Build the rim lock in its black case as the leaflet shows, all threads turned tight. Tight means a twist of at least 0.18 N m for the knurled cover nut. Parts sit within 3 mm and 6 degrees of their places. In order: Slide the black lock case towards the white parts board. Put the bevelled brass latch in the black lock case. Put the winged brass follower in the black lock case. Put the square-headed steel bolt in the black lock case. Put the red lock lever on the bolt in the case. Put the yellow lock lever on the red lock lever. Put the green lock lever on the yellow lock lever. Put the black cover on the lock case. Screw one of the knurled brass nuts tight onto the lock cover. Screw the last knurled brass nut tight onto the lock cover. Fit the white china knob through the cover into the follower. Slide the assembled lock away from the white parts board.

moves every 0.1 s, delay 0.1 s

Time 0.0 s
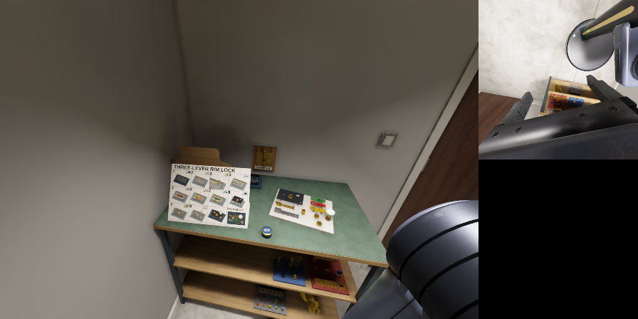C528 R628614271501600500405501469110e546537269

hold
R499497501
R499490501e500491500
R500482500e500482500
R500477500e500478500
R500478500e500479500
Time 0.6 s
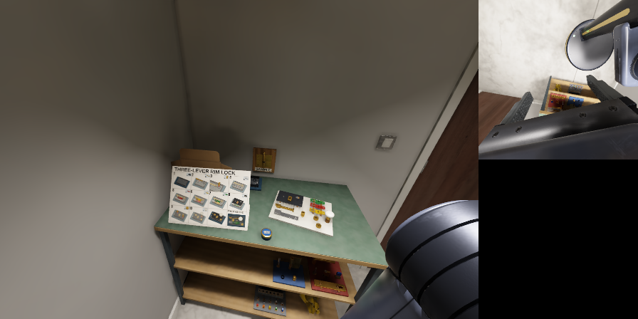C528 R628613271501600500405501469110e546538269

R499483501e501480500
R499491501e501487500
hold
hold
hold
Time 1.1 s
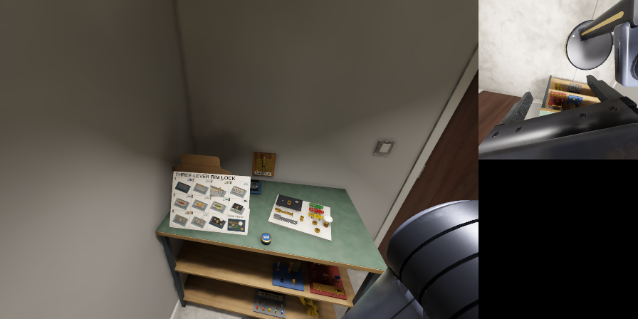C528 R628614271501600500405501469110e546537269

hold
B502500498
B509501491
B521503479
B534504465
B546504454
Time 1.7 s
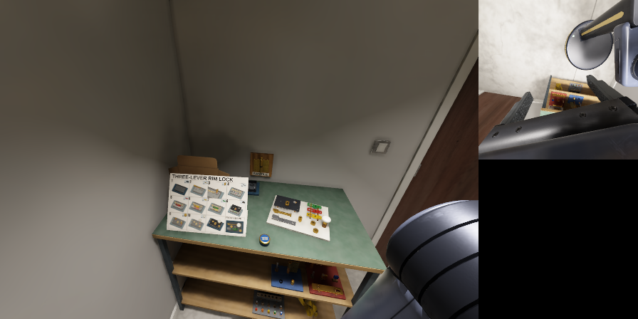C528 R628614272501600500405501469110e545537270

B553504446
B558505440
B561505437
B560504439
B555504444
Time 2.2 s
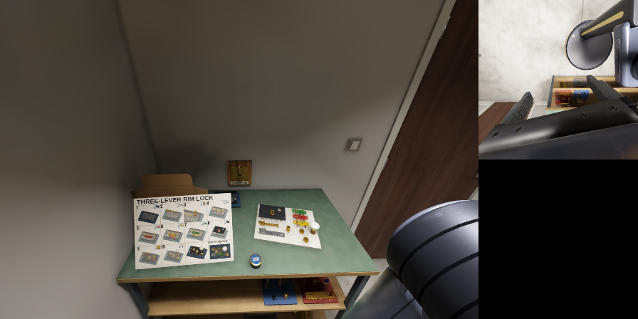C528 R628614271501600500405501469110e546537269

B549504450
B538504461
B526503472
B513501485
hold
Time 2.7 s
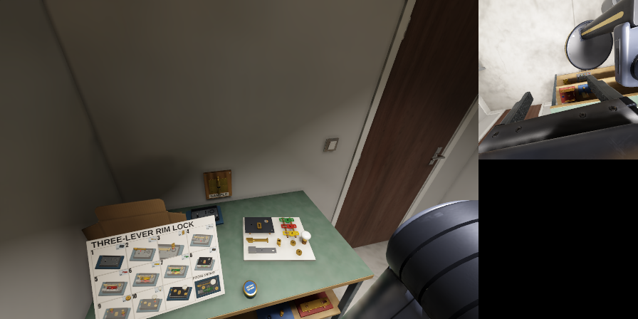C528 R628614271501600500405501469110e546537268

hold
hold
hold
R498500502500500500460
R492502507500498500460
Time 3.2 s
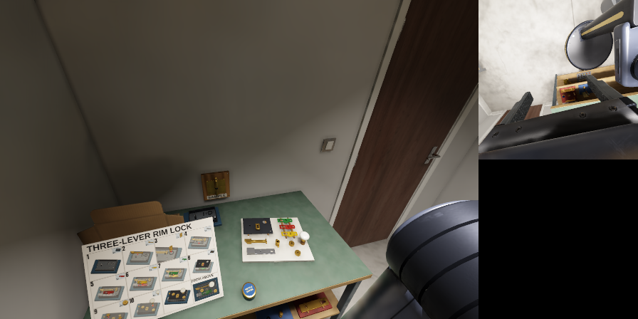C528 R628614271501600500405501469110e546537269

R484505514500496501460
R473508524499493502460
R465510533499491502460
R461511536500490502460
R460513536500490503460
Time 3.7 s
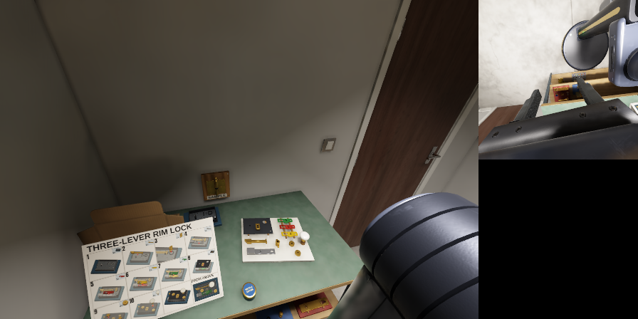C528 R617617281499600499408498460069e538535270

R460513536500490503460
R460512537500490503467
R459512537500489503500
R460513537501489503500
R460513537501490504500
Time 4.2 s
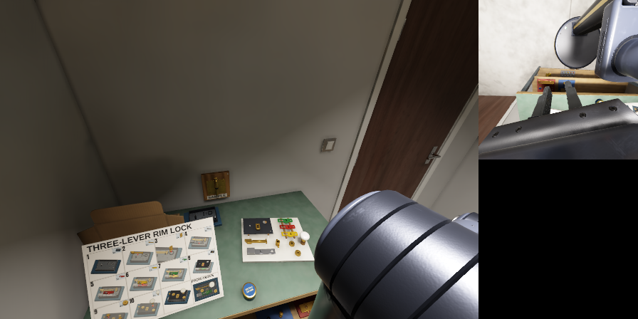C528 R595624301494600497418494443024e529535269

R461512537501490504500
R461512537501490503500
R460513537501490503500
R460513537501490503500
R460513537501490504500
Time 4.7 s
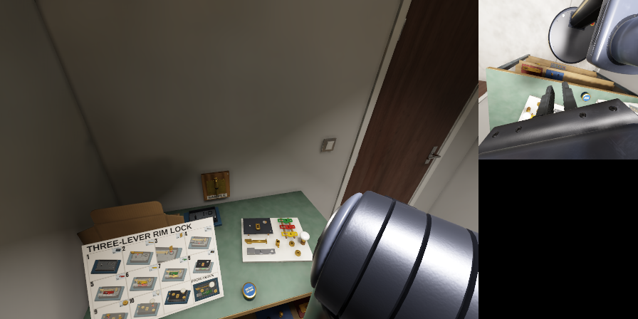C528 R574632321489599497431490428018e528535270

R460513537501490504500
R461513537501490504500
R461513538502490504500
R460513538502490504500
R460513538502490503500
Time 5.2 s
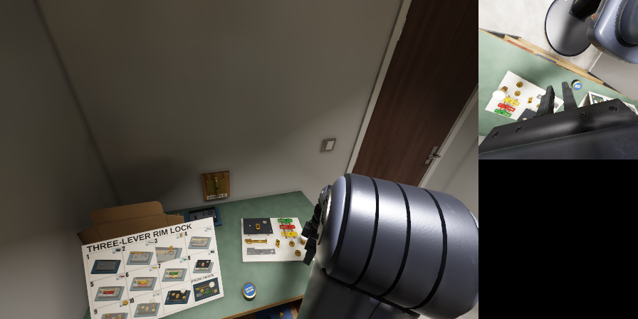C528 R552639341484599495448487416018e532535280

R461513537502490503500
R461513537502490504500
R461513538502490504500
R461513538502490504500
R461513537503490504500
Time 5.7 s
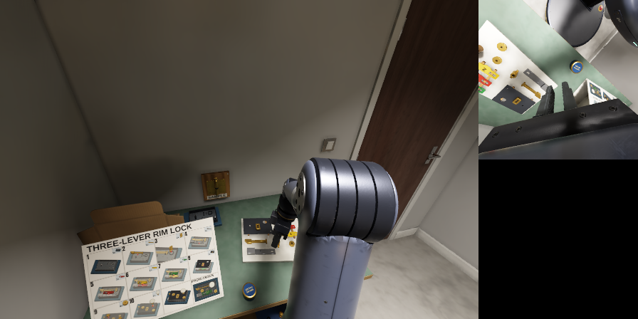C528 R530646361479598494466487407018e531540297

R461513537503490504500
R461513537502490504500
R460513538502490504500
R461513538503490504500
R461513537503491504500
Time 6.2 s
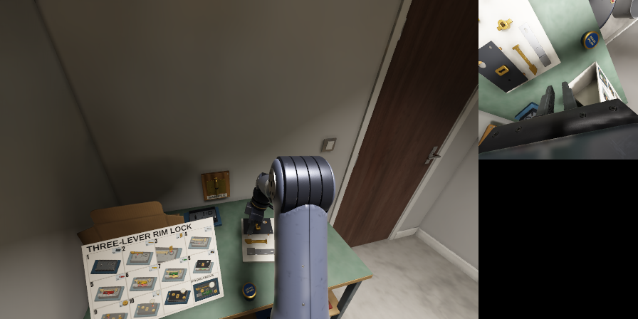C528 R508653381475596492485488402018e525549316

R461513537503491504500
R461513537503490504500
R462513537503490504500
R462513537503490504500
R462513536503491504500
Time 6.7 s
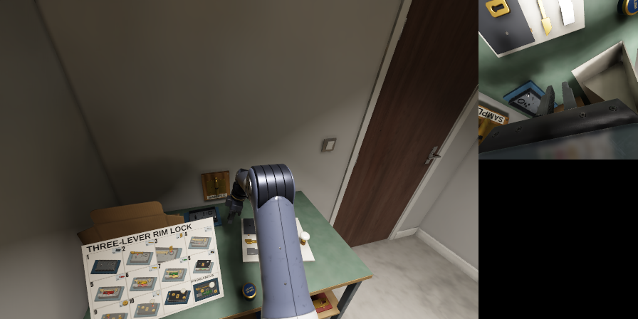C528 R486660401470595491505492400018e516564334

R461513536504491504500
R463513534504491504500
R466514531503492504500
R472515527503493503500
R484515516502496502500
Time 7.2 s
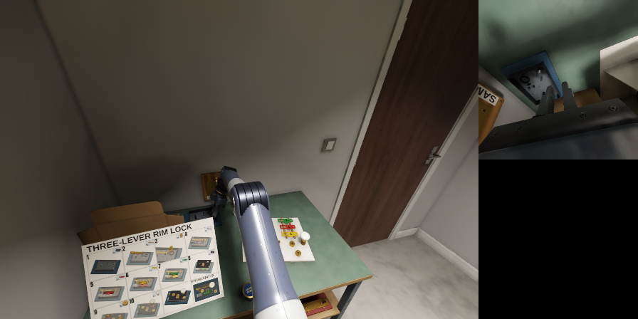C528 R465668420465593490522498403018e506587348

R496514505
R501508500
hold
hold
hold
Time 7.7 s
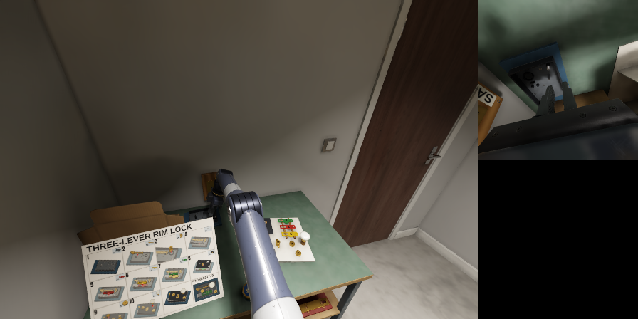C528 R461674424464593490526500403018e504597351

hold
hold
R502498499
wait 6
R498507497
R495515495
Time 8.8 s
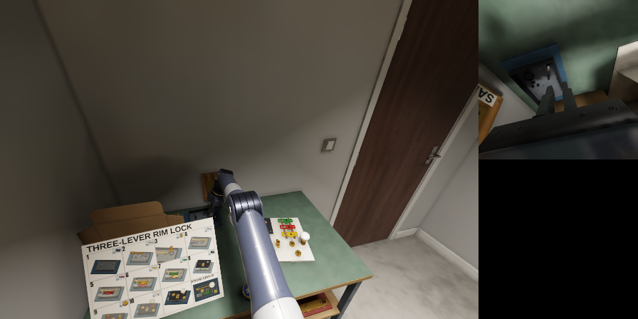C528 R461674424464593490526500403018e504597351

R493520494500500501500
R493521494
R494518496
R495513497
R497507498
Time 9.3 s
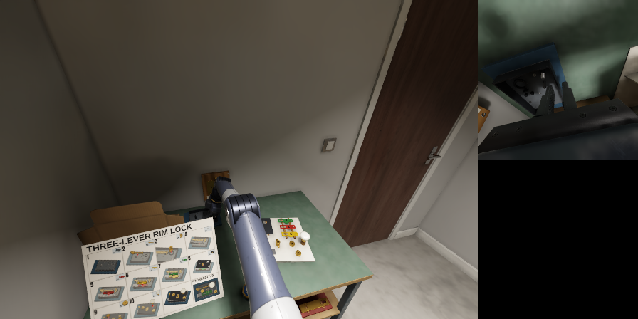C528 R458684422463593490526500403018e502600352

hold
hold
hold
R501499500500500500482
hold
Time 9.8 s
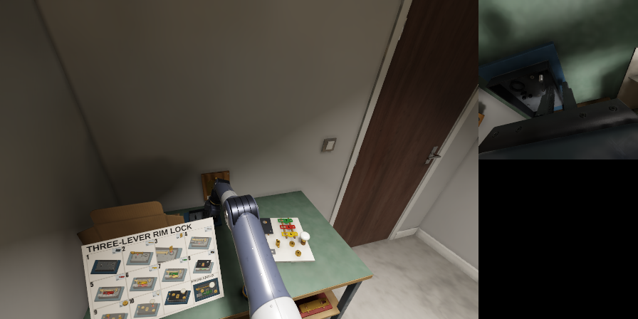C528 R457686421463593490526500403017e501601352

R501499499
hold
R504499497
R509499494
R515499491
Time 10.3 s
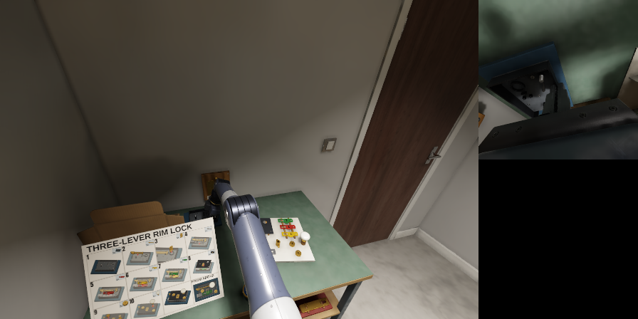C528 R457686421463593491526501403003e502601351

R521499487
R525499484
R526498483
R526497483
R525497484
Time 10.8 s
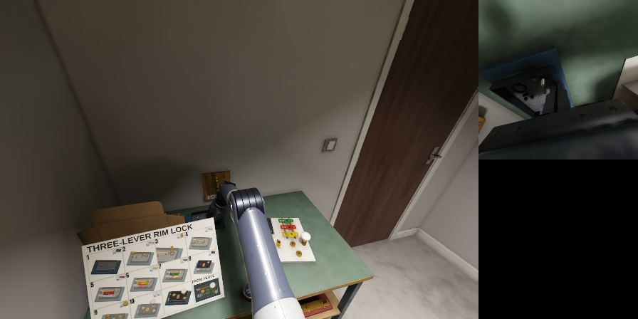C528 R464686417462592492525502403003e506593349

R524497484
R525496485
R525496485
R524496486
R524496485
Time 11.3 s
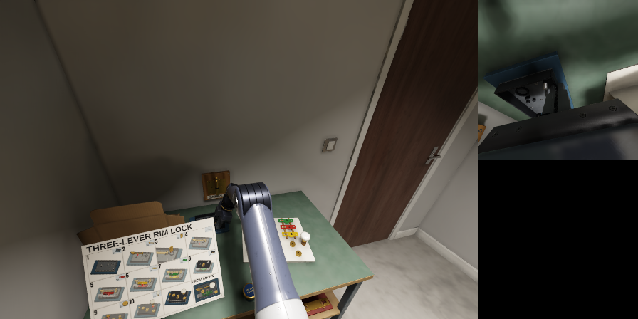C528 R472686412462592492525502403003e510586347

R524496485
R524497484
R522497485
R518497487
hold
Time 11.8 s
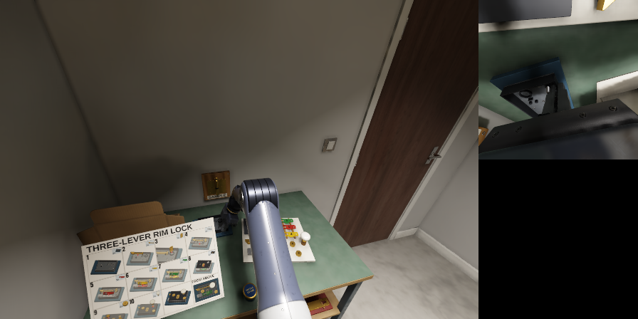C528 R479686408462592494524503403003e514581345

hold
hold
hold
R506498495498498499515
hold
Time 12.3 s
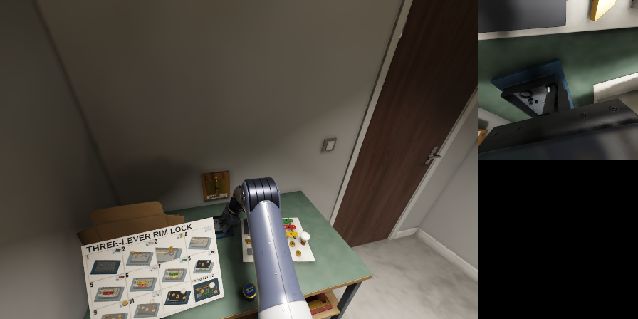C528 R481686407463592492524502403004e514580345

hold
hold
R504494501
R504487501
R504475501
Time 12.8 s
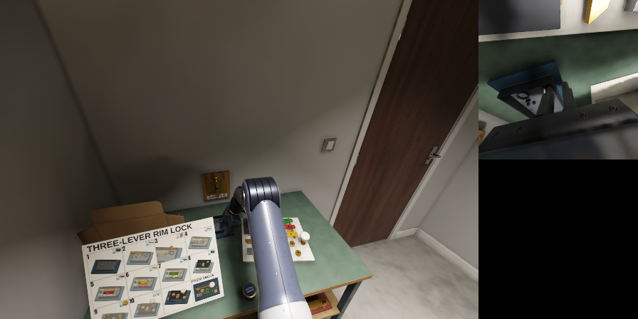C528 R481686406463592492524501403018e514580345

R505460500
R516462496500501499500
R532481491500504498500
R544492488500506497500
R548497486500507497500
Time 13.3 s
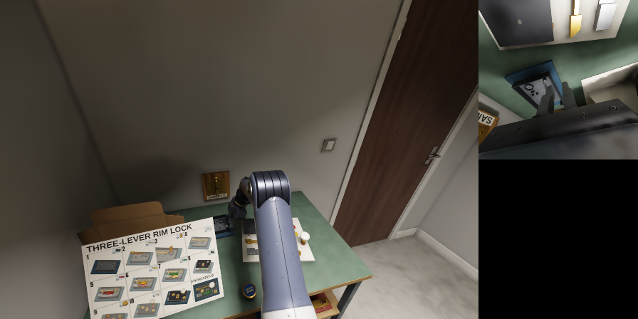C528 R491672404465593493521501402018e518571340

R549499486500507497500
R549500487500507497500
R548500487500507498500
R547502486500507498500
R540508488500506498500
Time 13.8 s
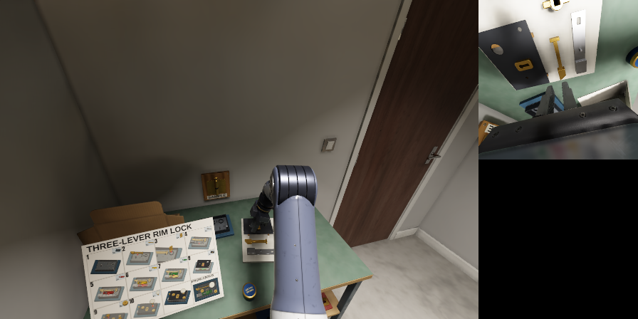C528 R518672397468595498507500400018e530564334

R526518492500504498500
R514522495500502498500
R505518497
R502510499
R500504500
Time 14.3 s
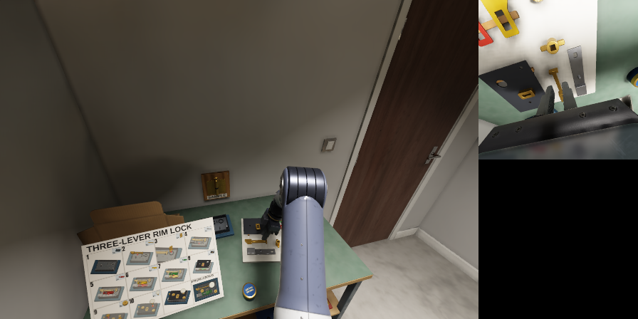C528 R528681394471596499502500400018e537566335

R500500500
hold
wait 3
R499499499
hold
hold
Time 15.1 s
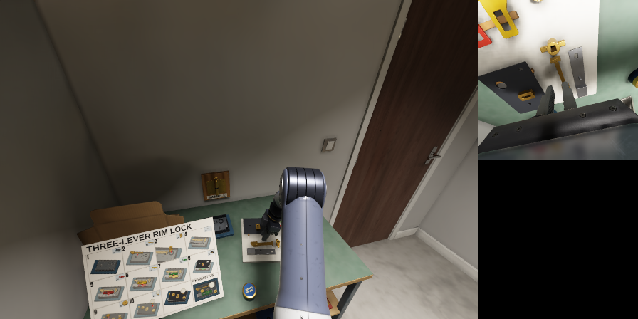C528 R528682394471596499502500400018e537566336

hold
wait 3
R504493498
R510489497500499500500
R519493494501498500500
R524500492501497501500
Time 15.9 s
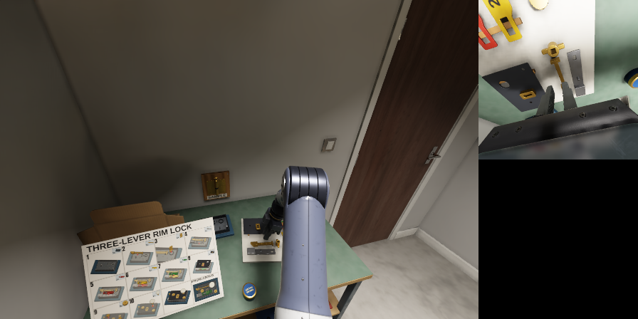C528 R531679394471596499503500400018e537565335

R517506494
R505510498
R500507499
hold
R500499499
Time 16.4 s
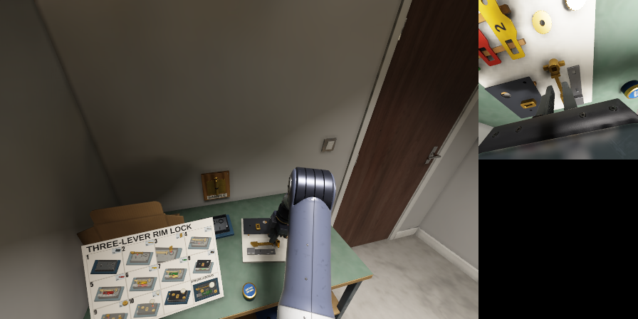C528 R536682392470595499505501400018e541566335

hold
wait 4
R496504499499500499500
R493509499
R492512499
R494513499
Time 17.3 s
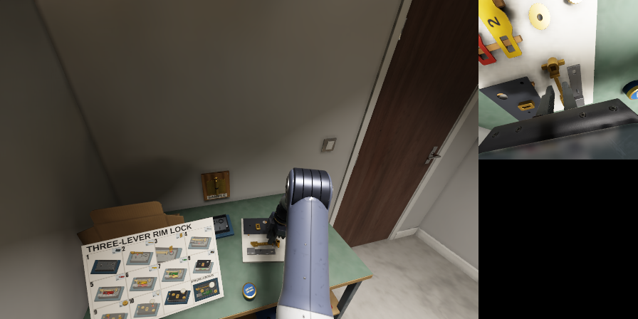C528 R534685392471596498505500400018e541567336

R496512499
R497510499
R498506499
hold
hold
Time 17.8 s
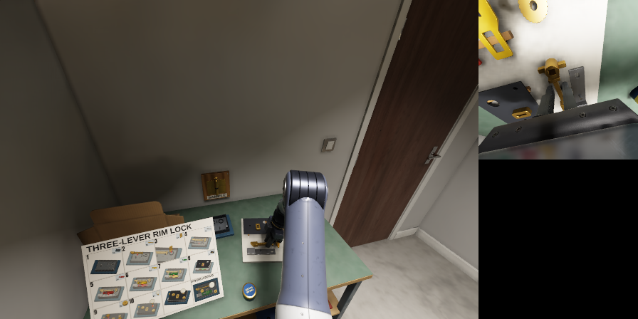C528 R532690392471596498505500400018e540570339

R500499499500500500482
hold
hold
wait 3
R501498499
R501493500
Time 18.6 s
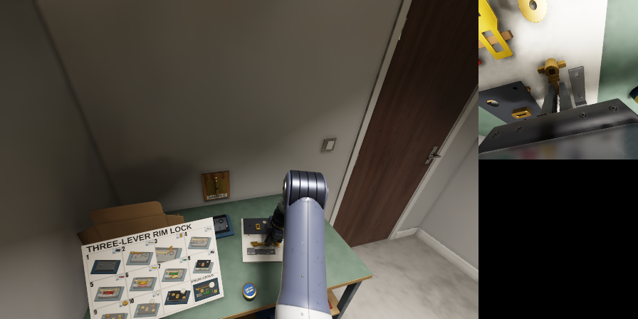C528 R532690392471596498505500400008e540570339

R499486500
R494476502500499500500
R488469504
R475474510500498500500
R462484516500497500500
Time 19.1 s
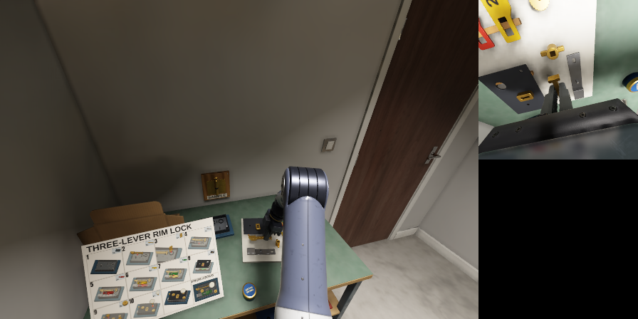C528 R529679394471596498506500400008e537566335

R455493518500497500500
R454497519500497500500
R454499519500496501500
R454500519501496501500
R454499519501497500500
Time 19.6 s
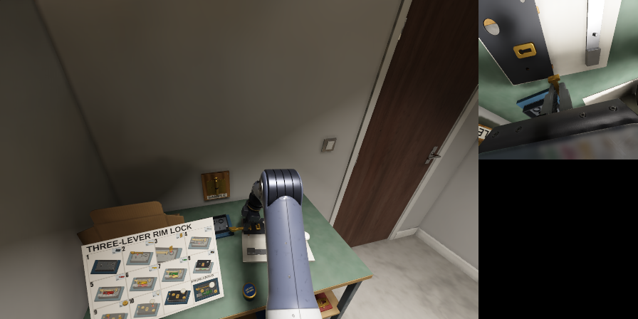C528 R504677404472596495513499401008e525569339

R454499519500497500500
R454499519500497500500
R453499520500497501500
R453499519501496501500
R456500518501496501500
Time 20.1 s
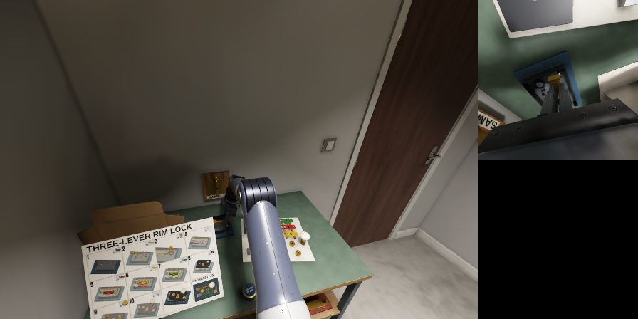C528 R478677415472596494519499402008e511580345

R460500517500497500500
R466502514500498500500
R480506508
R493509503
R500506500
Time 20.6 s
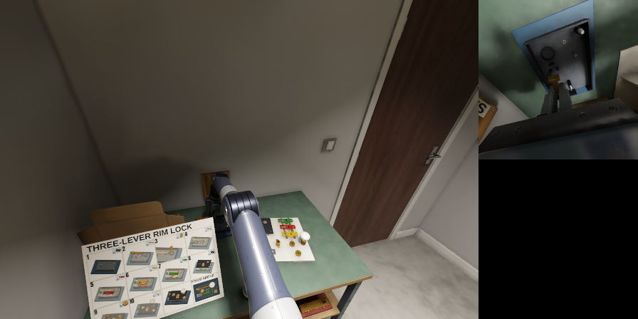C528 R461679422473596493523499403008e501596350

hold
hold
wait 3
R502499500
hold
hold
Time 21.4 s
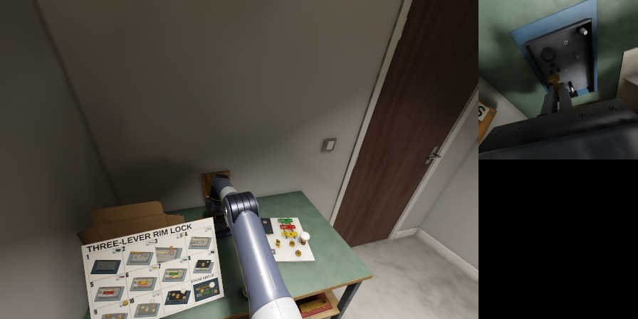C528 R461680422473596493523499403008e501597350

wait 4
R501502498500499501500
R501506497501498502500
R501508498
R501507499
R501508499
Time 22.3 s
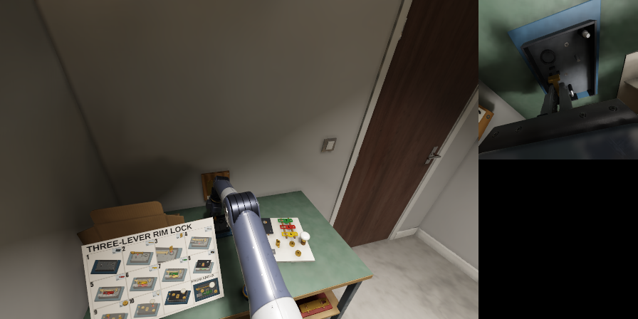C528 R461683422471596493525501403008e501597350

R501508499
R501508499
R500506499
R500503499
hold
